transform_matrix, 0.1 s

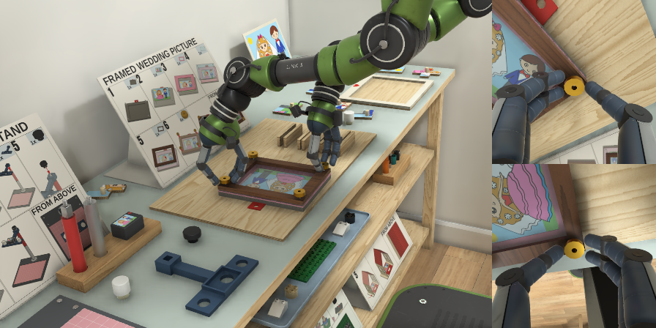R 341 105 54, 0 -1 -100, -10 -100 1, 25, tips 0 -21 145, 12 21 147, -12 21 147. L 523 249 53, 0 -1 -100, 70 71 -1, 25, tips 0 22 145, 12 -19 146, -12 -19 146. Base. Camera -168 1282 684, 47 -77 -44, -87 -49 -8
right matrix: 0.995 -0.096 0.005 0.341 -0.096 -0.995 -0.012 0.105 0.006 0.011 -1.000 0.054; gripper: 0.025; thumb: 0.000 -0.021 0.145; index: 0.012 0.021 0.147; middle: -0.012 0.021 0.147
left matrix: -0.710 0.704 -0.004 0.523 0.704 0.710 -0.010 0.249 -0.004 -0.010 -1.000 0.053; gripper: 0.025; thumb: 0.000 0.022 0.145; index: 0.012 -0.019 0.146; middle: -0.012 -0.019 0.146
base: 0.000 0.000 0.000

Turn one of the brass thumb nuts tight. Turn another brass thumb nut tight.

right matrix: 0.879 0.477 0.002 0.341 0.477 -0.879 -0.004 0.106 0.000 0.004 -1.000 0.054; gripper: 0.028; thumb: 0.000 -0.023 0.145; index: 0.012 0.022 0.147; middle: -0.012 0.022 0.147
left matrix: -0.982 0.187 -0.003 0.523 0.187 0.982 0.000 0.250 0.003 0.000 -1.000 0.053; gripper: 0.027; thumb: 0.000 0.023 0.145; index: 0.012 -0.021 0.146; middle: -0.012 -0.022 0.146
